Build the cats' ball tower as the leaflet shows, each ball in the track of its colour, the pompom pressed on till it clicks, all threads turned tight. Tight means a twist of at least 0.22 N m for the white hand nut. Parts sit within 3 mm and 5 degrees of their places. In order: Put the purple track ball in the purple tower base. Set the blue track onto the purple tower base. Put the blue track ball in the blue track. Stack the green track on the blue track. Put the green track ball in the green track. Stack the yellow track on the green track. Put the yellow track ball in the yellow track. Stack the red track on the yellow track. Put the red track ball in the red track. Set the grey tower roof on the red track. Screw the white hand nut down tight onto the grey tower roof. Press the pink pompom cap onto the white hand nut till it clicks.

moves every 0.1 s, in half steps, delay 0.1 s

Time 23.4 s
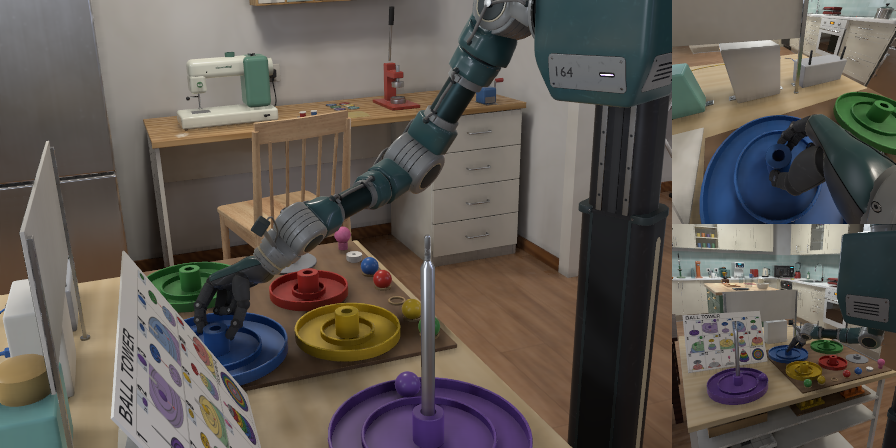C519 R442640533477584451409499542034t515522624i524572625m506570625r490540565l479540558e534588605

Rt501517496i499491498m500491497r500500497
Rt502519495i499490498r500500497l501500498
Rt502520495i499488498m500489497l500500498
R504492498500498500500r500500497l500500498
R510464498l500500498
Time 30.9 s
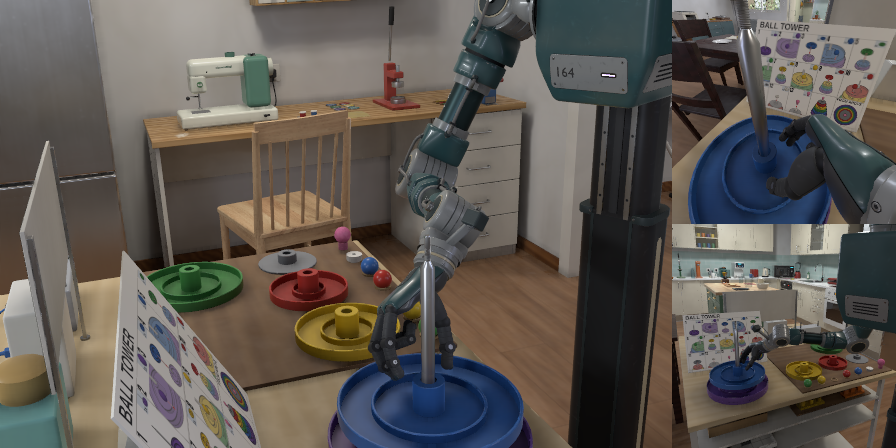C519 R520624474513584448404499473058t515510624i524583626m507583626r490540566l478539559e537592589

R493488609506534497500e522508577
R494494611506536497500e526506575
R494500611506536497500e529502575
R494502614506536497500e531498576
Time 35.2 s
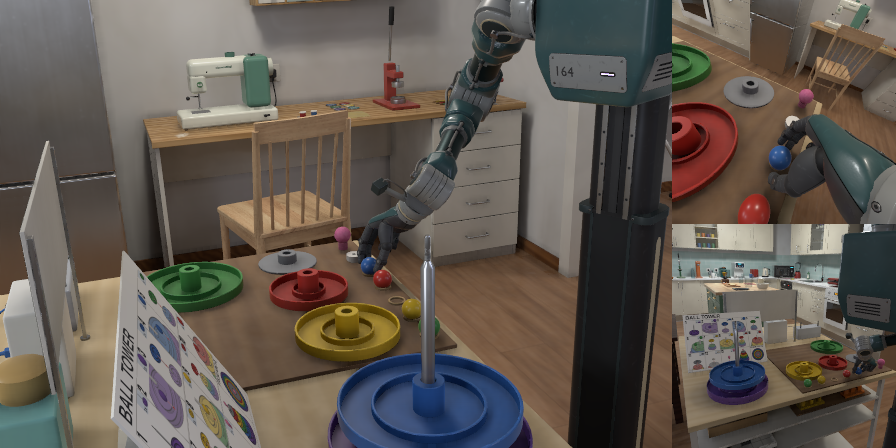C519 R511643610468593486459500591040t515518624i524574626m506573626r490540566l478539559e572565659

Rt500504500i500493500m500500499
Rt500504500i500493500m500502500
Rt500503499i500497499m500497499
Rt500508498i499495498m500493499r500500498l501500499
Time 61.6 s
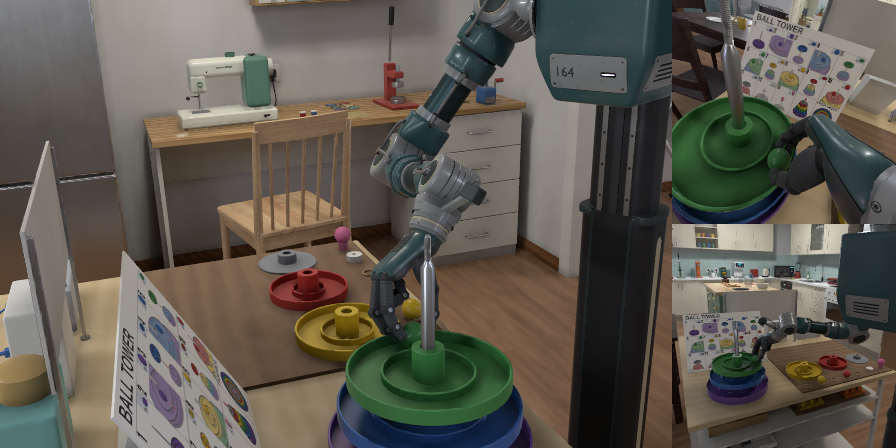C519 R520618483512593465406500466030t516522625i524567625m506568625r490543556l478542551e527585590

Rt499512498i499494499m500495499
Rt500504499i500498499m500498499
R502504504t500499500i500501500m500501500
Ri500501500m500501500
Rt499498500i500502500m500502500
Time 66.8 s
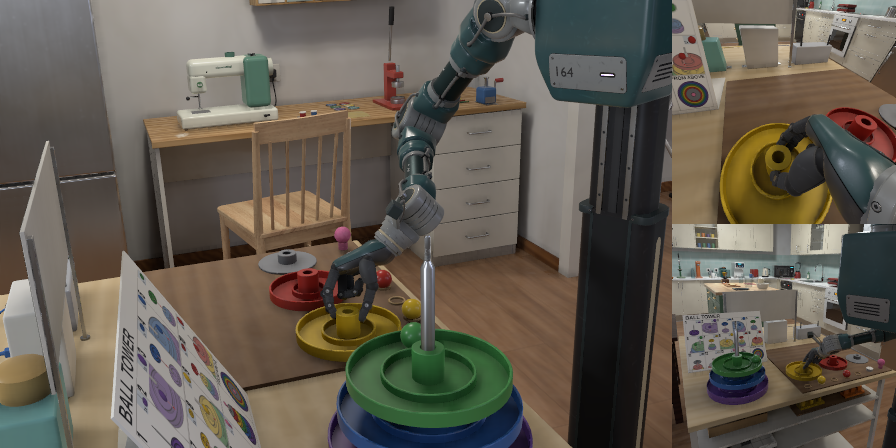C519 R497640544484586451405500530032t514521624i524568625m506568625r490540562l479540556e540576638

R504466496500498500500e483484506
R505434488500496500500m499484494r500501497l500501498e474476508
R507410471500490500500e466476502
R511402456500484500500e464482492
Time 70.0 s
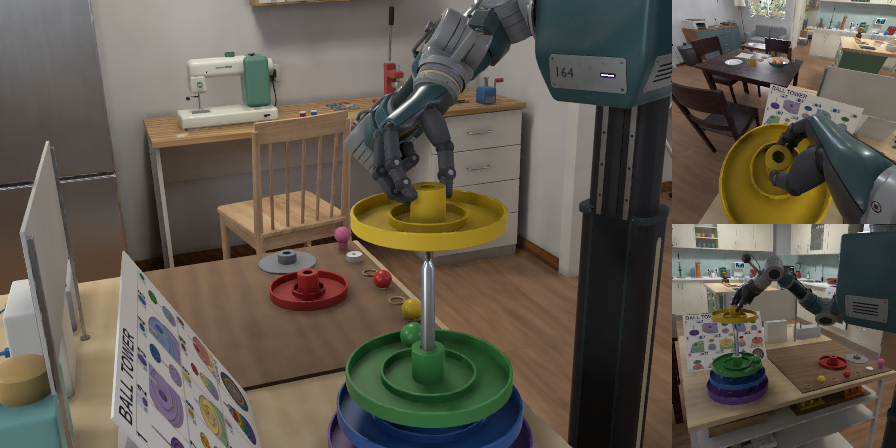C519 R522562461517585451406500466032t515521625i524568625m506567625r490543556l478542551e515567558

R501522501
R501530501
R504538501
R504546501
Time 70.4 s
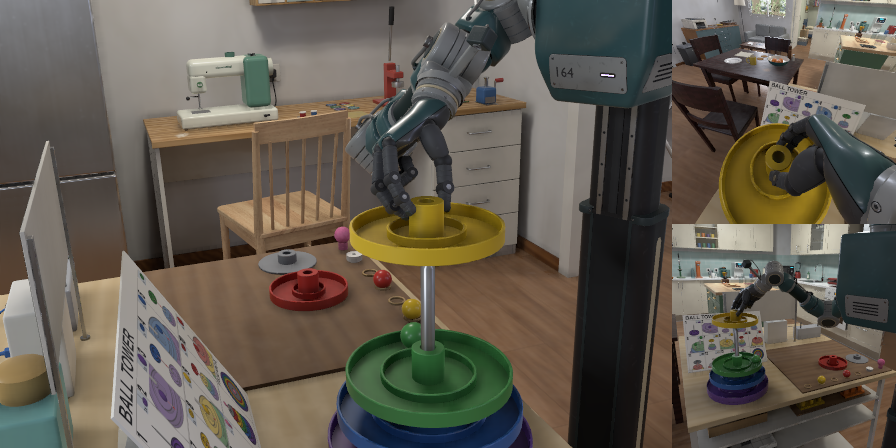C519 R521568462517585451406500466032t515521625i524568625m506567625r490543556l478542551e517570562

R504552501
R504560501
R504568501
R506584503
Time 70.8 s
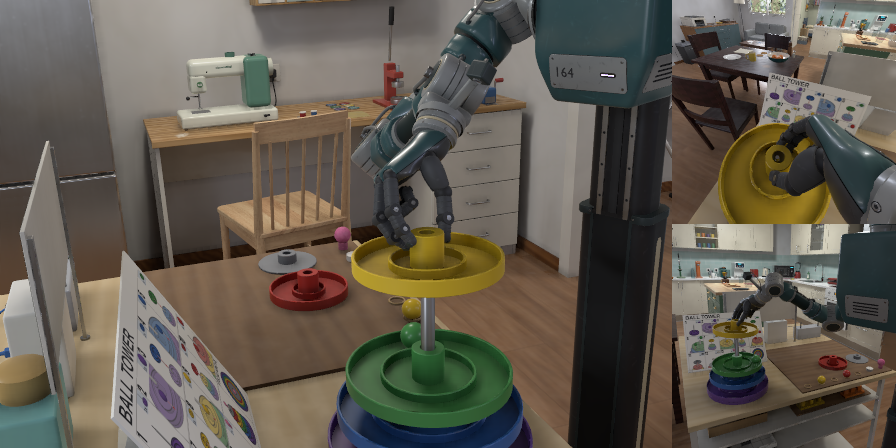C519 R522580462517586451406500466032t515521625i524568625m505567625r490543556l478542551e520576567

R504592504
R504586504
R504572504
R504552504
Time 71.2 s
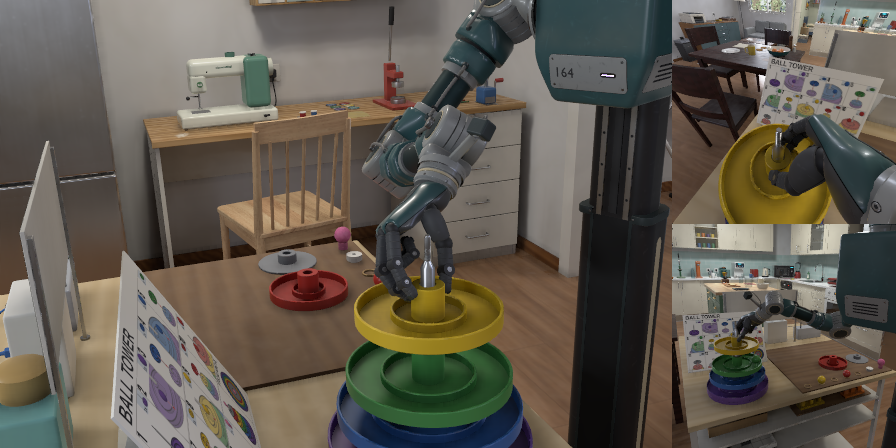C519 R522596462517586451406499466032t516521625i524568625m506568625r490543556l478542551e523581572

R504536504
R504520504
hold
hold
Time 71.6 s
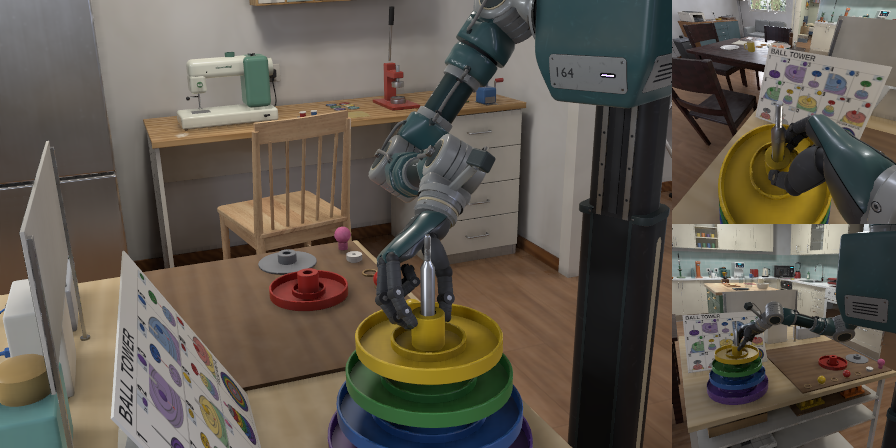C519 R522604462517585451406499466032t517521625i524569625m506568625r490543556l478542551e526583574

R506502503501500499500t500522494i498488497m500488496
Rt500508499i499496499m500496499
R506500503t500499500i500501500m500501500
Ri500501500m500501500
Rt500498500i500501500m500502500
Rt500497500i500501500m500502500
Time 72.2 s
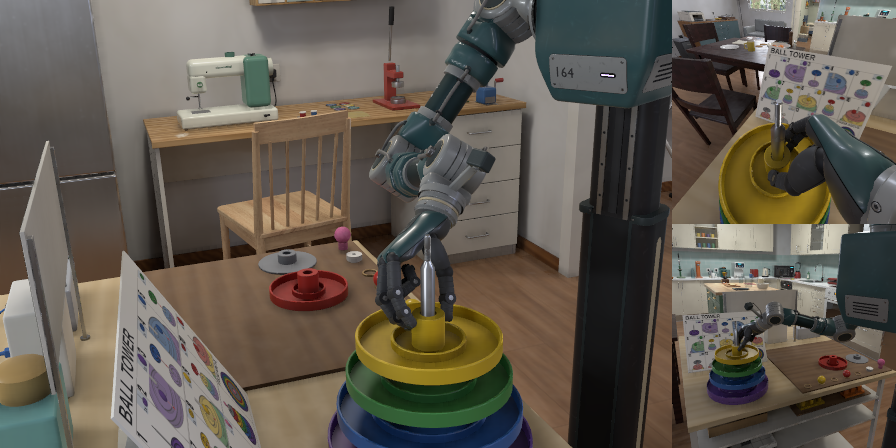C519 R522604463517585451406500466036t517520625i524572626m506570626r490543556l478542551e526583574

R503500500t500495500i500505500m500507500r500499501l500499501
Rt499492499i499510499m500511499r500499502l501498504
Rt498495499m500509499r500498506l500499503
Rt498498500i500504500r500499504l501498505
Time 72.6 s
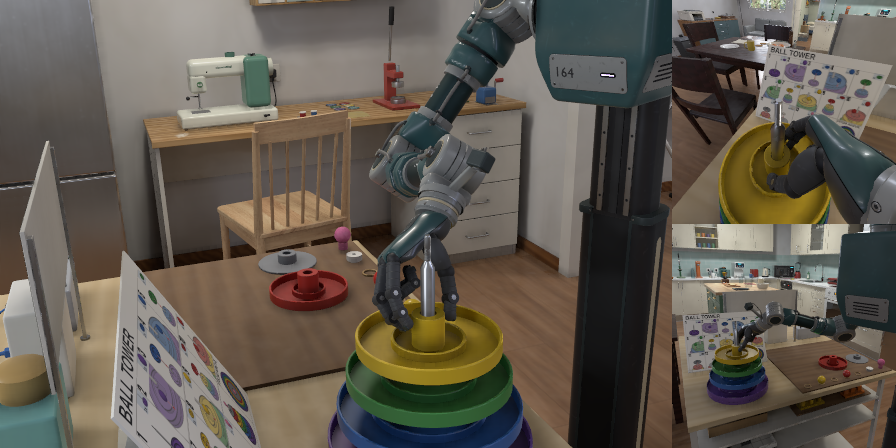C519 R522604463517586451406500466052t516513624i524580625m506579625r490542558l478541554e526583574

Rr500497504l500499503
Ri500499500r500499505l500500503
R502496504t500498500i500502500m501503500l500500502
R497482533500504500500t500497500i500503500
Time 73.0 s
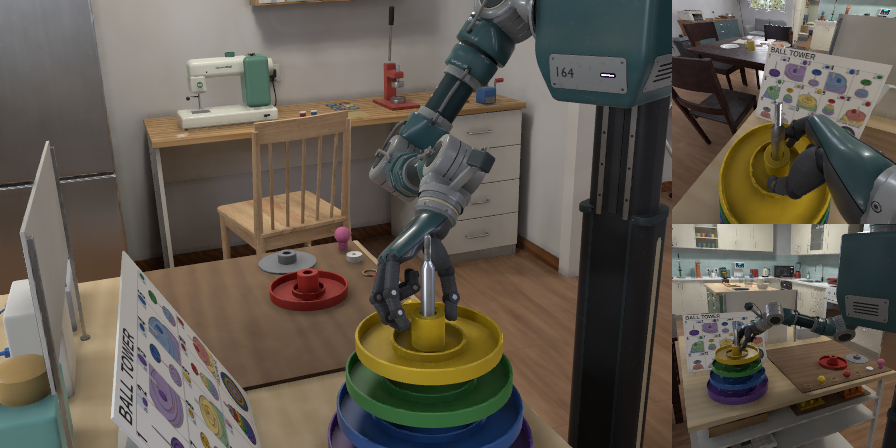C519 R522604463517586451406500466052t515513624i524580625m506581625r490540564l478540557e526583574

R492468566503508500500l501500501e482494546
R493468594504514501500r500500501l501500501e482496565
R498480606506518500500e491500573
R507502612506520500500e504508582
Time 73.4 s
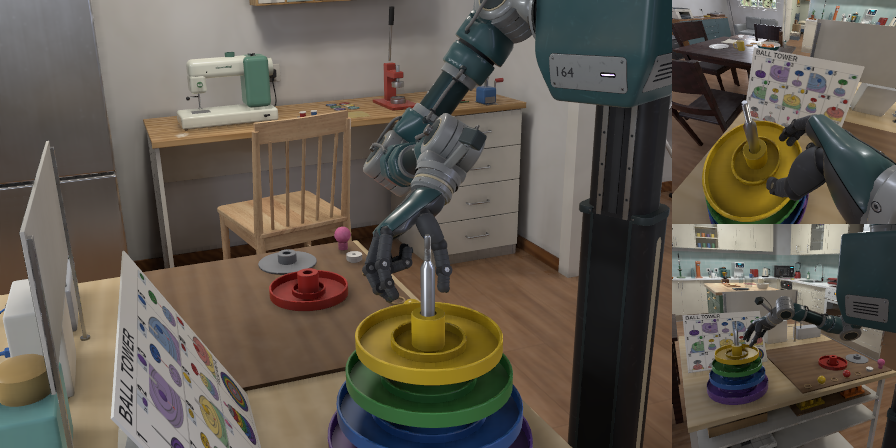C519 R520599477514586452404500473058t515510624i524583626m507583625r490540566l479540558e524582582

R511516610507520498500l500499501e511506586
R512530608507522498500e517504588
R511538607508522500500e520500591
R512546606507520501500e521496592
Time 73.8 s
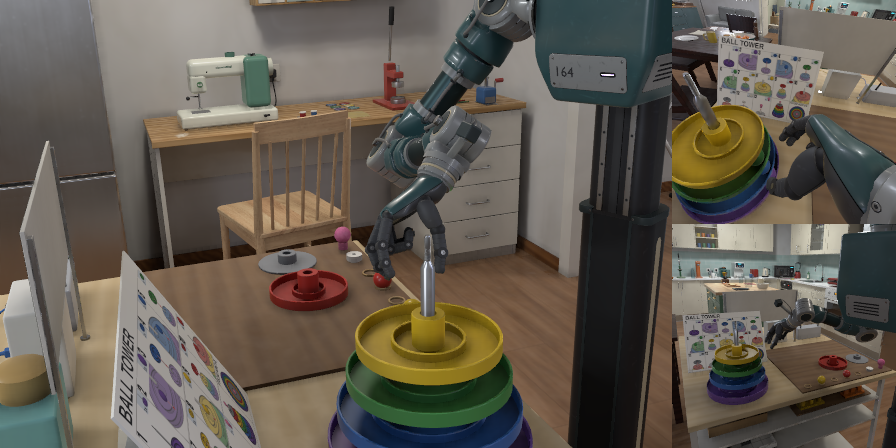C519 R522602499507588454401502488058t515510624i524583626m507583625r490540566l479539559e526584600

R512548603507520501500e521488592
R512548603507522498500
R512544603507522498500
R512544603506520500500
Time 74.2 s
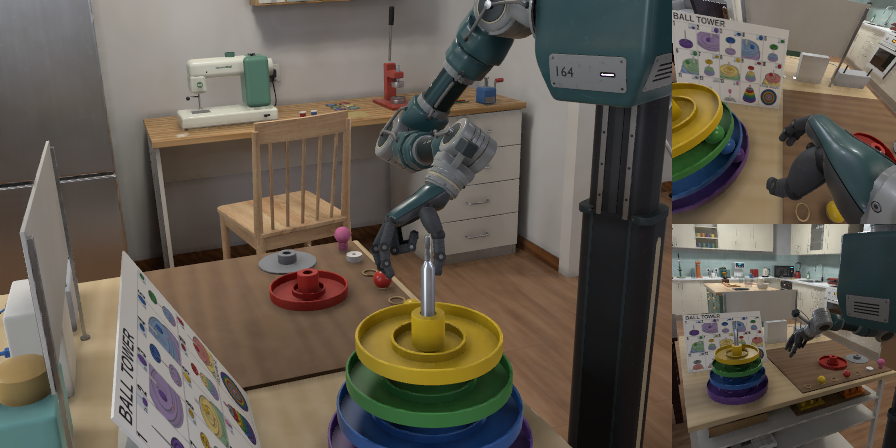C519 R524611521501590457400502502058t515510624i524583626m507583625r490540566l479539560e530582618

R511546601507520501500e517462583
R511550601508520500500e515458576
R510550599507520498500e513456569
R510552587506520500500e514462559
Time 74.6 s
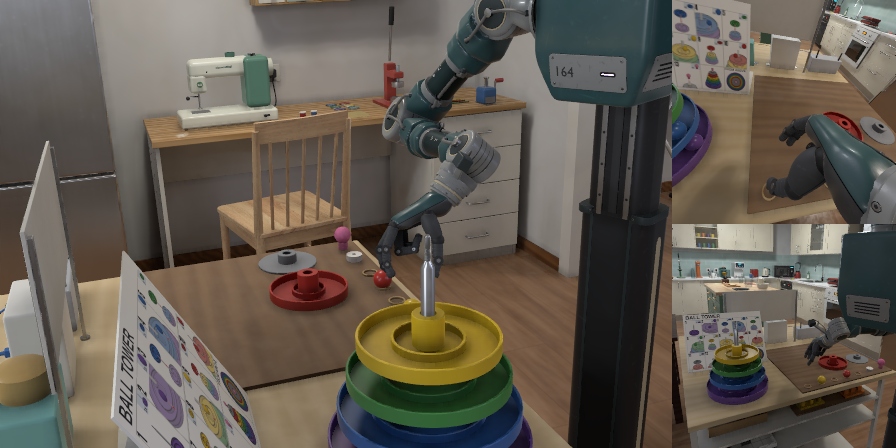C519 R526621543495592462401501516058t515510624i524583626m507583625r490540566l479539560e535575635

R508550575506516500500
R507550555506510500500
R506544535503506500500
R504528517
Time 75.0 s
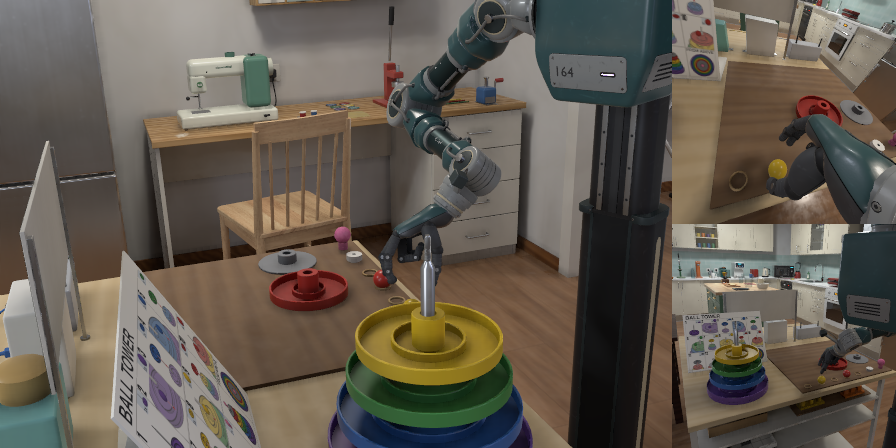C519 R527632558491593465403500526058t515510624i524583626m507583625r490540566l479539560e538568645

hold
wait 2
R501500499
R503504497t500503500i500497500m500498501
R503522494t500505500i500495500m500495501
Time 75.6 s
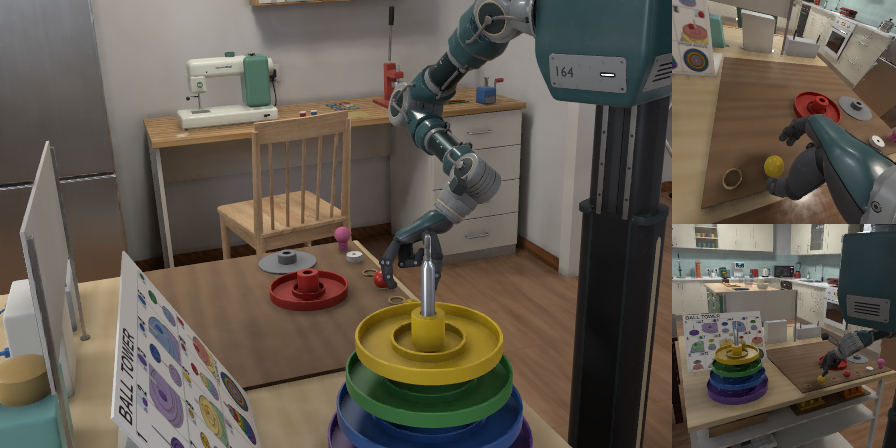C519 R527633559491593465403500526058t515510624i524583626m507583625r490540566l479539560e539568646

R504540493
R503544494t500505500i500495500m500494500
R503536497t500504500i500495500m500494500
R501520499t500504500i500494500m500494500
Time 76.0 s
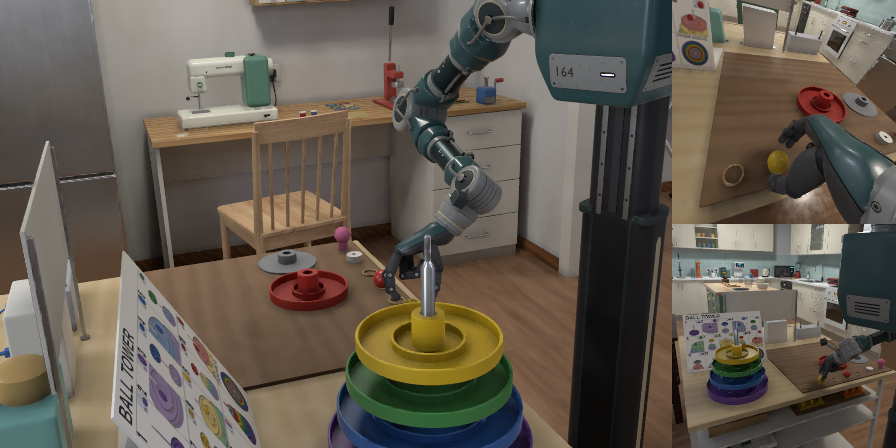C519 R527641558491593465403500526047t515516624i524578626m507577626r490540566l479539560e541572644

Rt500504500i500494500m500494500
Rt500504500i500494500m500494500
Rt500504500i500494500m500494500
Rt500504500i500494500m500499499
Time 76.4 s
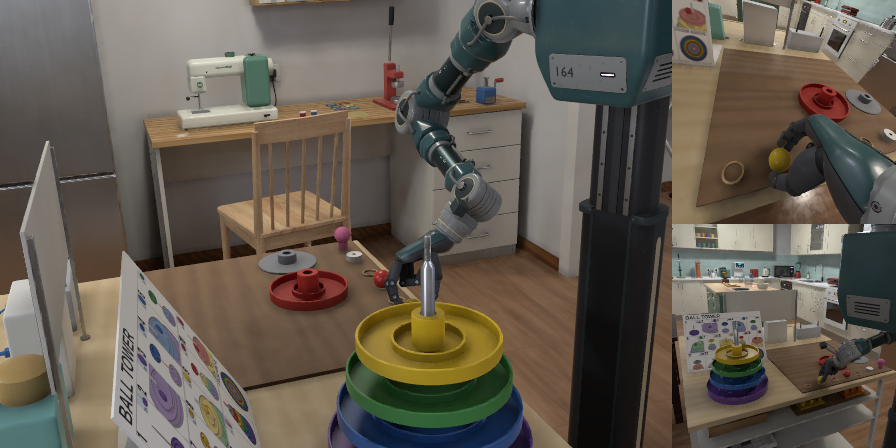C519 R527642558491593465403500526035t515520624i524570626m507571626r490540566l479539560e542572644

Rt500505500i500494500
Rt500505500i500498500
Rt500502499i499497499m499498499
Rt500506498i499494498m499495499r500500498l500500499
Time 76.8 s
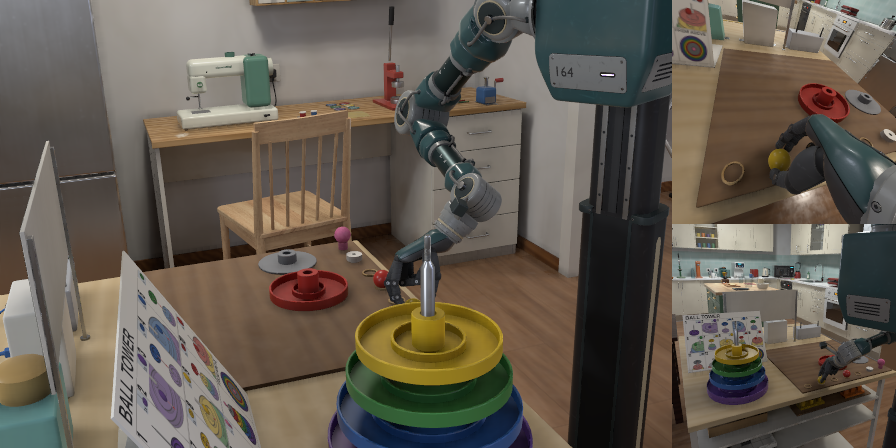C519 R527642558491593465403500526030t515524625i524567626m507571625r490540566l479539560e542572644

Rt501511497i498491497m499492498r500500497l501500497
Rt501514497i499491498m500492498
Rr500500497l501501497
R503502500r500500497l501501497
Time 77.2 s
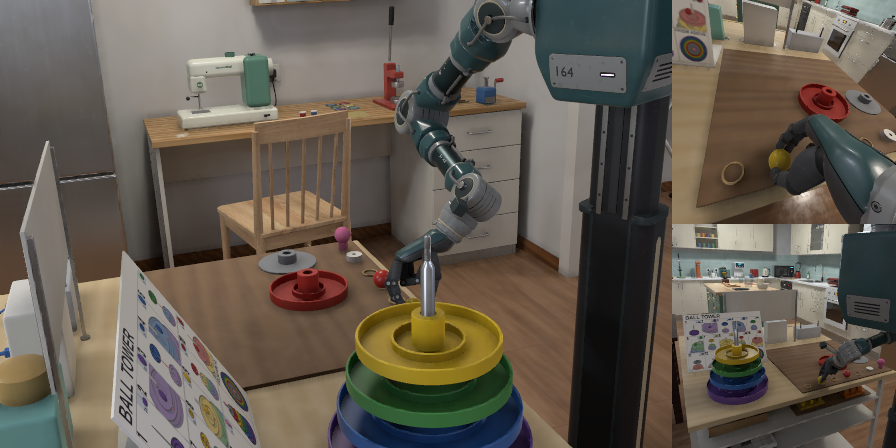C519 R527642558491593465403500526027t515524624i524565625m506569625r490540564l479539557e542572644

hold
R503496497r500500497l500500498
R501470484500496500500e484494497
R497440468500492500500r500501497l500500498e474492490
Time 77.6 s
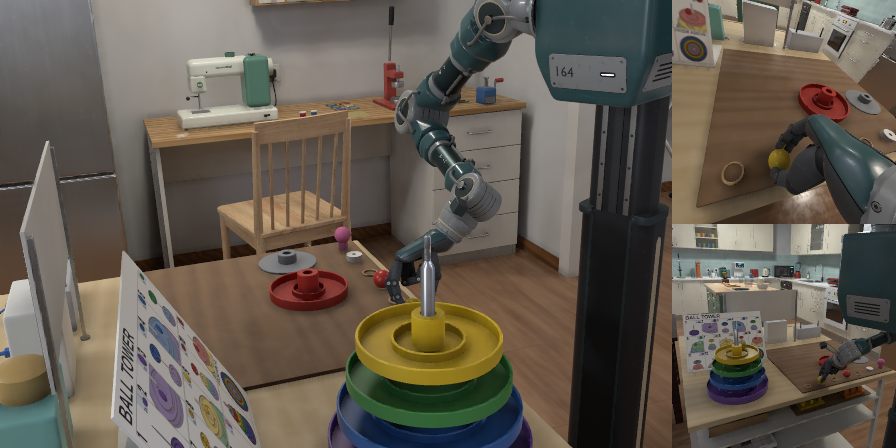C519 R527641557491593465403500526025t516526624i524564625m506569625r490540560l479540554e541572644

R494424444500486500500t500509498i499495499m500492498l500501498
R492424425501480501500t500504500i500497500m500497500r500501498
R493430413500478503500t500504499i500497499m500497500r500501498l500501499
R493448424499482501500t499495503i501500502m500500503r500500508l500499508
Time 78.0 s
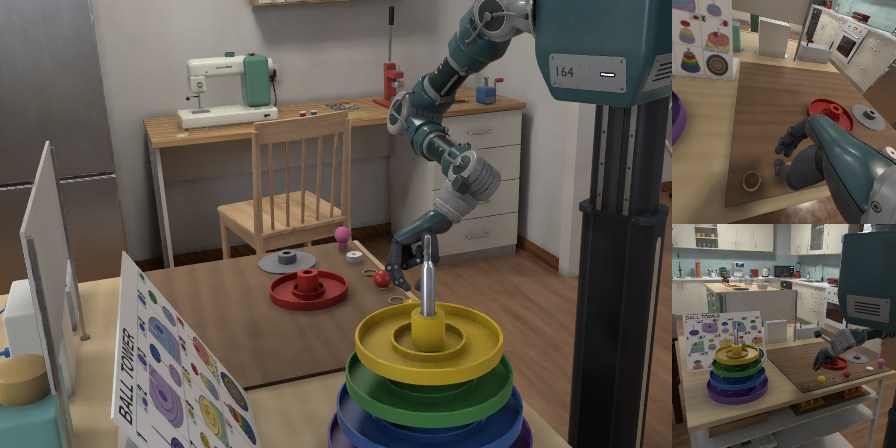C519 R526629547494593465402501517006t516537622i523557624m506561623r490541558l479541552e537573639

R498474458t499496503i501500502m500499502
R501492490500496500500t499497503i500500502m500498502
Rt500503501i500495500m500495500
Rt500505500i500494500m500495500
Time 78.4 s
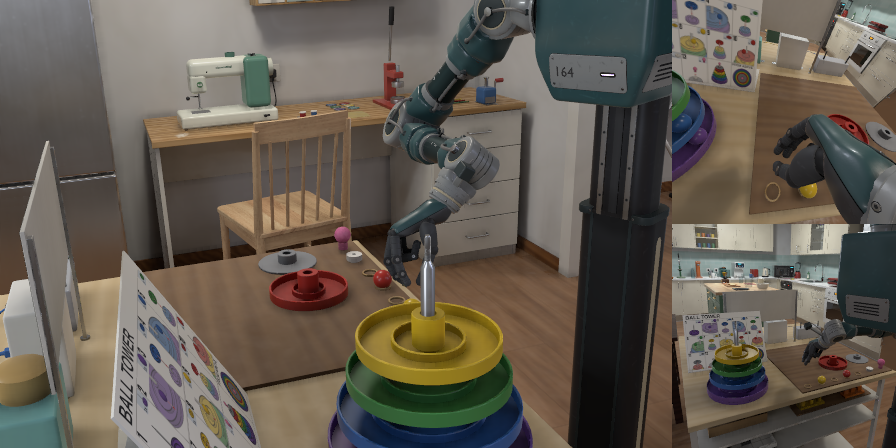C519 R525622537497593464400500509008t515535625i524556626m506559626r490541565l478539560e535577633

Rt500506500m500494500
R503502503t500497500i500508500m500504500
R503508511500502500500t500489500i500513500m500511500
R502514521500504500500t500483500i501518500m500517500
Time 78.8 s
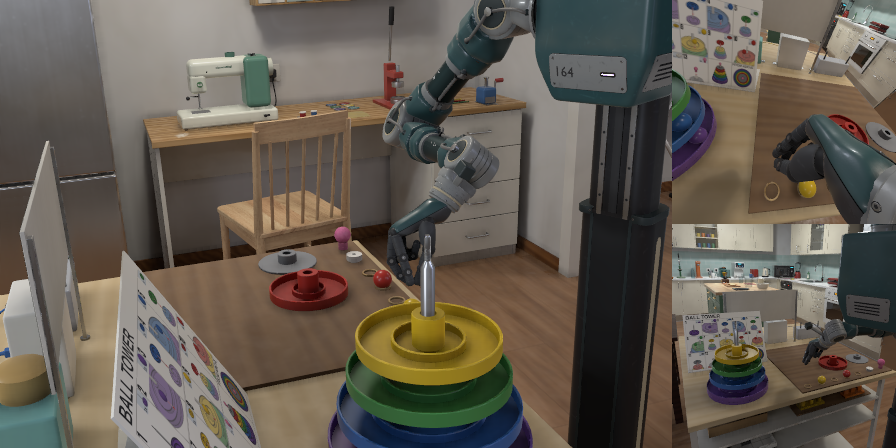C519 R525622538497593464400500509002t515538625i524554626m506556625r490541566l478539560e535576634

R503514527500506500500t500482500i500517500m500518500
R503512530500508500500t500482500i500519500m500518500
R504510531500508500500t500486500i499515500m500514500
R504510531500508500500i499510499
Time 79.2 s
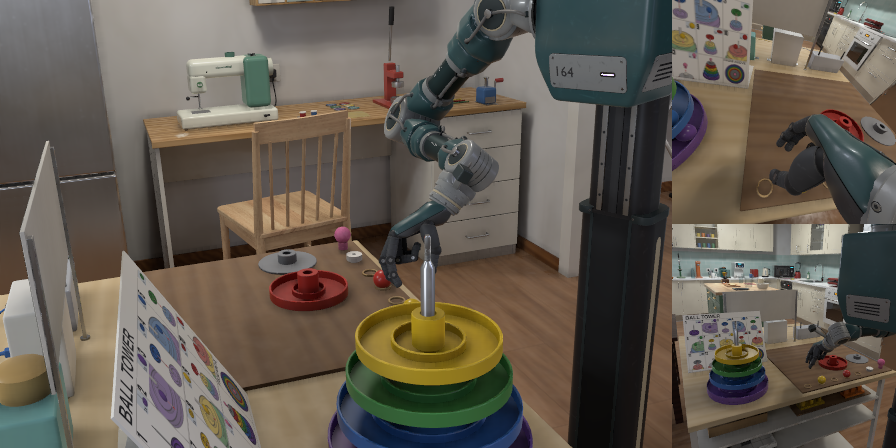C519 R525625544496593464401501513046t515516625i524577626m506579626r490541566l478539560e536574638

R504508531501508501500
R503508530501508501500
R503508530500508500500
R503508530500508500500
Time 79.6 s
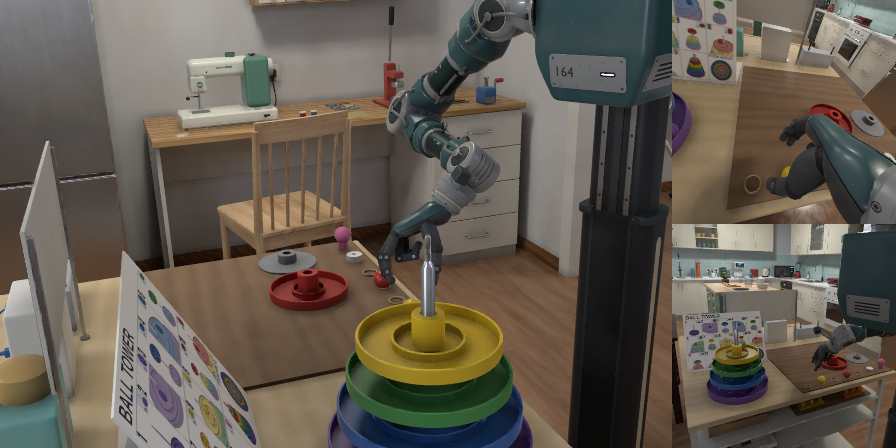C519 R526627550493593465402500519058t515510625i523584625m506584626r490541566l478539560e538571642

R504510531500508500500
R504512528500508500500
R504516528500508500500e498484514
R503520524501506501500e498488511
